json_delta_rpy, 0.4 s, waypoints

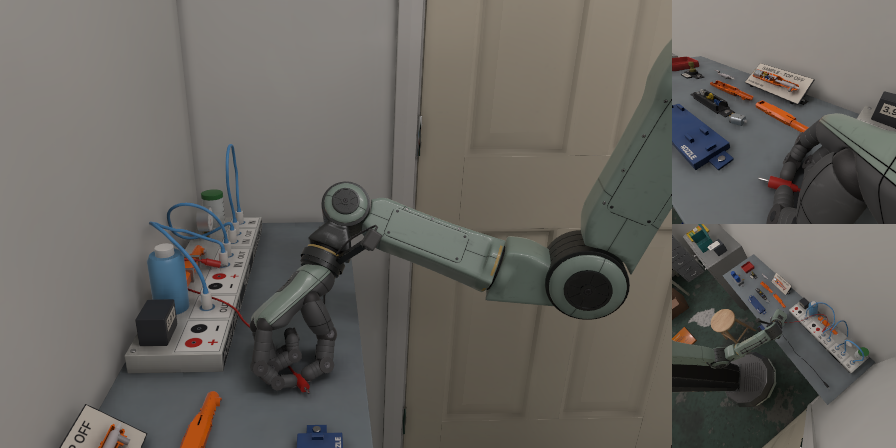R 471 302 -4, -42 28 -86, 57 82 -1, 0, tips 24 44 127, 27 70 129, 8 53 80, -14 49 72. Base. Camera 105 768 467, 51 -77 -37, -84 -55 0

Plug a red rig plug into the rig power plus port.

{"arm": {"position": {"x": -2.2, "y": -0.3, "z": -1.8}, "rotation": {"roll": -0.1, "pitch": 0.4, "yaw": 0.0}, "thumb": {"thumb_x": 1.0, "thumb_y": 11.9, "thumb_z": -5.7}, "index": {"index_x": 1.0, "index_y": -13.0, "index_z": -6.7}, "middle": {"middle_x": 0.0, "middle_y": 1.0, "middle_z": -3.7}, "ring": {"ring_x": 0.0, "ring_y": 1.8, "ring_z": -4.8}}}
